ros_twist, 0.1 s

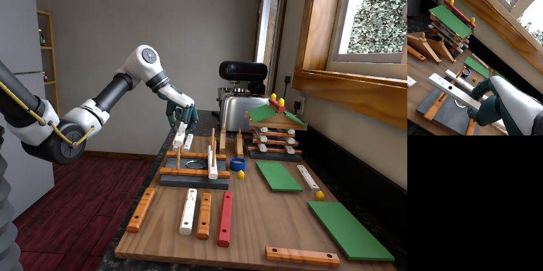R 526 -302 153, 3 -3 -100, 39 -92 3, 18, tips 15 30 124, 24 64 125, 7 64 125, -10 43 56, -21 39 53. Base. Camera -171 -662 366, 89 36 -28, 40 -92 6

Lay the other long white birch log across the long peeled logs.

twist: {linear: {x: 0.001, y: -0.001, z: -0.041}, angular: {x: 0.00, y: 0.00, z: 0.00}}
gripper: {position: 0.003}
thumb: {thumb_x: 0.000, thumb_y: 0.000, thumb_z: 0.000}
index: {index_x: 0.000, index_y: 0.000, index_z: 0.000}
middle: {middle_x: 0.000, middle_y: 0.000, middle_z: 0.000}
ring: {ring_x: 0.000, ring_y: 0.000, ring_z: 0.000}
little: {little_x: 0.000, little_y: 0.000, little_z: 0.000}
cmd_vel: {linear: {x: 0.000, y: 0.000}, angular: {z: 0.00}}
